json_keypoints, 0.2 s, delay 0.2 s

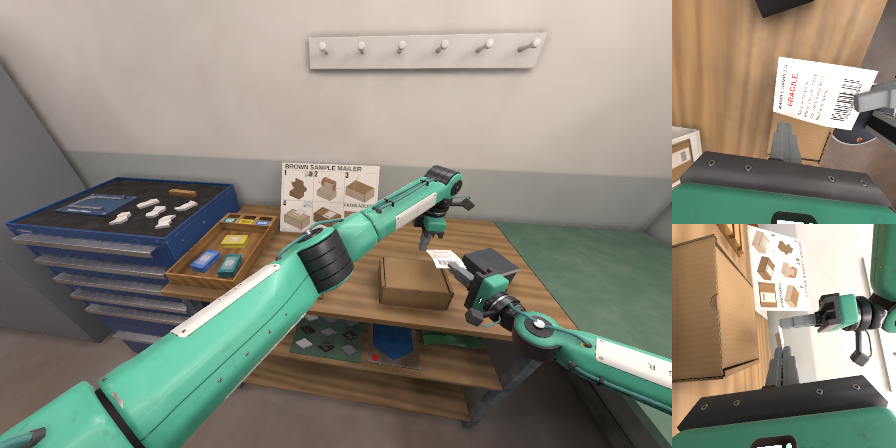R 616 -235 156, 88 47 -8, 6 5 100, 0. L 700 -170 155, 0 1 -100, -100 -3 0, 0. Base. Camera 143 10 593, 82 13 -56, 15 -99 0
{"right": {"points": [510.7, -291.4, 165.2, 615.6, -235.4, 146.0, 616.8, -234.5, 166.0]}, "left": {"points": [700.7, -170.8, 274.7, 690.4, -170.2, 154.8, 710.4, -169.7, 154.7]}, "base": [0.0, 0.0, 0.000]}

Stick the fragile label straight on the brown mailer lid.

{"right": {"points": [501.6, -224.8, 127.5, 610.9, -175.2, 118.0, 610.9, -175.3, 138.0]}, "left": {"points": [700.7, -170.5, 274.1, 690.4, -169.9, 154.2, 710.4, -169.4, 154.1]}}
